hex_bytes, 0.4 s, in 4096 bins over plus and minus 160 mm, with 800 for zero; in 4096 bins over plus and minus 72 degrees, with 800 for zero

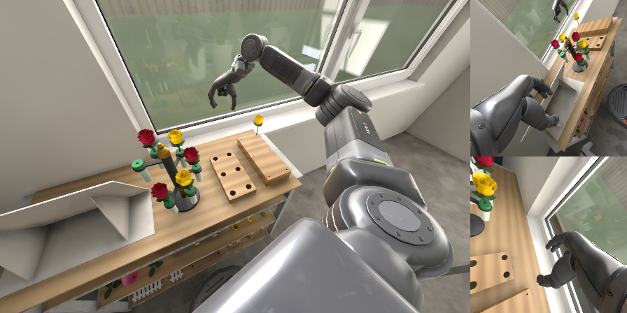R -45 314 575, -1 100 -1, -96 0 29, 62, tips 15 8 124, 24 85 125, 6 85 125, -10 40 66, -22 39 59. L -428 186 10, 0 100 0, -17 0 -99, 46, tips 15 -16 124, 24 -77 125, 6 -78 125, -10 -40 66, -21 -39 59. Base. Head -35 47. Camera 589, 0 73 69, 100 0 0

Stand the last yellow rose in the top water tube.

4C04DC9308037F786259A80080080080080080080080080080080080080080080080080080080080080083B800800800800800800800800800800800800800800800800800800800800
